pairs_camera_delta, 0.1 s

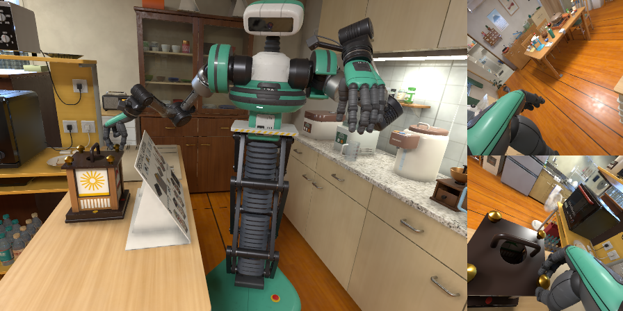R -439 -35 980, -6 95 31, -98 -11 14, 19, tips 14 29 124, 23 62 125, 6 64 125, -10 43 56, -22 42 51. L 256 -77 592, -6 95 32, 10 -31 95, 96, tips 15 12 123, 21 -106 124, 4 -106 125, -13 -107 122, -28 -104 102. Base. Camera 1367, 6 -95 -32

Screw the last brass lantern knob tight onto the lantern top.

R: position x=+1 y=+0 z=+1 rotation rx=+0.6 ry=-2.3 rz=-1.0 grip=-15 thumb thumb_x=+2 thumb_y=+8 thumb_z=-2 index index_x=+0 index_y=-3 index_z=-1 middle middle_x=+0 middle_y=-4 middle_z=-2 ring ring_x=+0 ring_y=+0 ring_z=+0 little little_x=+0 little_y=+0 little_z=+0 | L: position x=+0 y=+0 z=+0 | base forward=+0 left=+0 turn_left=+0.0
